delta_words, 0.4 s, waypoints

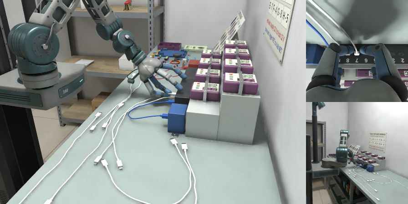R 64 420 975, 69 70 -17, 65 -50 57, 88, tips 0 -25 157, 24 0 157, 0 83 157, -87 0 158. Base. Camera 1276, 0 44 90, 100 1 0

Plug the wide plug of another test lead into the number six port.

R right 8 up 45 near 2 tipaway 6 tipleft 26 open 1t500500500i500500500m500500500r500500500 B500500500
